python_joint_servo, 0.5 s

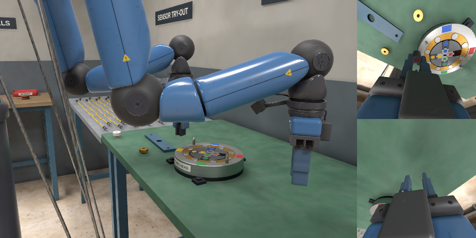R joints 27 4 105 0 -109 24, 413 -389 947, 0 0 -100, -78 -63 0, 31. L joints -34 5 108 0 -113 50, 392 8 971, 0 1 -100, 29 -96 -1, 22. Torso joints 799. Base. Camera -86 -719 1188, 53 82 -23, 84 -54 0
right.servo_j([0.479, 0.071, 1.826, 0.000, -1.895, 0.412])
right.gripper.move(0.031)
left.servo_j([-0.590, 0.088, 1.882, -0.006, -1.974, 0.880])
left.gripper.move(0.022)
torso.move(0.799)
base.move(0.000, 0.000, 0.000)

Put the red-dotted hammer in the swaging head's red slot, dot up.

left.servo_j([-0.719, 0.343, 1.503, 0.000, -1.846, 0.092])
left.gripper.move(0.000)
